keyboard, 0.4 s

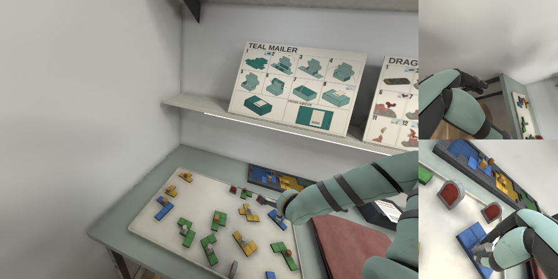R 334 497 327, 0 100 0, 68 0 74, 3, tips 13 28 105, 13 51 105, 6 36 62. L -278 411 -207, 60 -15 78, 65 -47 -59, 81, tips 13 10 103, 18 -89 104, 3 -90 105. Base. Head -33 18. Camera 526, 6 49 87, 99 -12 0

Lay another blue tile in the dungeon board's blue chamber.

R> d1 r43 w7 q1 x3 thumb 0 1 0 index 0 -2 0 middle 0 0 -3
